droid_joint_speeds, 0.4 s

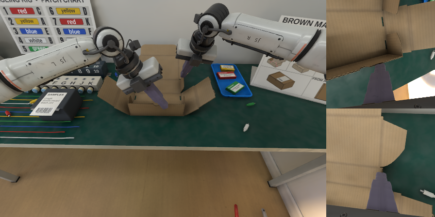R joints 92 27 -89 76 -102 70 -123, 653 -117 891, 41 14 -90, -6 -98 -18, 0. L joints 82 27 -78 91 -83 71 -122, 485 -24 881, 0 -51 -86, -6 -86 51, 0. Torso joints 277. Base. Head -3 49. Camera 147 -4 1244, 66 -3 -75, -5 -100 0

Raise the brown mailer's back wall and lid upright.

[0.01, 0.17, -0.02, 0.44, -0.08, 0.04, 0.28, 1.00, 0.00, 0.00, 0.00, -0.01, 0.00, 0.00, -0.01, 1.00, 0.000, 0.000, 0.000, 0.000, 0.00, 0.00]
